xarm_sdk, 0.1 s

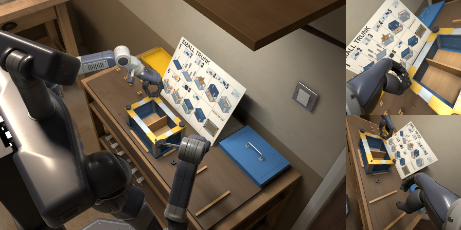R 413 -148 218, 0 0 -100, 77 63 0, 34, tips 15 22 124, 23 71 126, 7 72 125, -10 40 66, -21 39 59. L 518 261 138, -1 0 -100, -87 49 1, 12, tips 24 -34 123, 25 -62 126, 6 -60 125, -10 -41 59, -21 -40 54. Base. Camera -32 -646 1222, 38 53 -76, 81 -59 0
right.set_servo_cartesian([412.7, -148.2, 217.8, 179.8, -0.1, 129.4])
right.set_gripper_position(300)
right.move_thumb(14.9, 22.4, 124.1)
right.move_index(23.5, 70.8, 125.7)
right.move_middle(6.8, 71.6, 125.4)
right.move_ring(-9.9, 40.2, 65.8)
right.move_little(-21.1, 39.3, 59.3)
left.set_servo_cartesian([518.0, 261.0, 138.1, 179.6, -0.3, -119.4])
left.set_gripper_position(107)
left.move_thumb(24.4, -34.3, 123.4)
left.move_index(25.4, -62.4, 126.2)
left.move_middle(5.9, -60.4, 124.7)
left.move_ring(-9.8, -40.9, 58.7)
left.move_little(-21.4, -40.0, 53.6)
base.move(0.0, 0.0, 0.0)

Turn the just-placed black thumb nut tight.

right.set_servo_cartesian([412.2, -147.8, 217.9, 179.8, 0.0, 129.4])
right.set_gripper_position(303)
right.move_thumb(15.0, 22.0, 124.9)
right.move_ring(-10.0, 40.2, 65.3)
right.move_little(-21.7, 39.3, 58.6)
left.set_servo_cartesian([518.0, 264.8, 138.2, 179.6, -0.3, -134.9])
left.set_gripper_position(3)
left.move_thumb(15.4, -65.3, 107.4)
left.move_index(20.5, -41.0, 117.7)
left.move_middle(5.6, -44.6, 116.9)
left.move_ring(-9.7, -41.3, 56.5)
left.move_little(-21.3, -40.7, 52.2)
